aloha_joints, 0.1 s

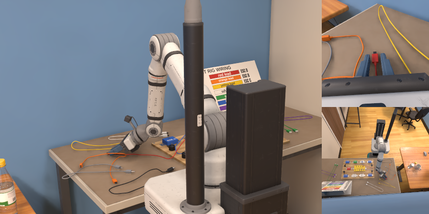R joints 2 51 116 119 50 14, 637 130 837, 54 65 -54, 78 -63 1, 24. Torso joints 514. Base. Camera -1044 737 1576, 85 -43 -29, -46 -89 -3
[0.032, 0.885, 2.018, 2.080, 0.871, 0.238, 0.22, 0.514, 0.000, 0.000, 0.000]

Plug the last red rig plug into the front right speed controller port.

[0.031, 0.885, 2.021, 2.083, 0.872, 0.235, 0.00, 0.514, 0.000, 0.000, 0.000]
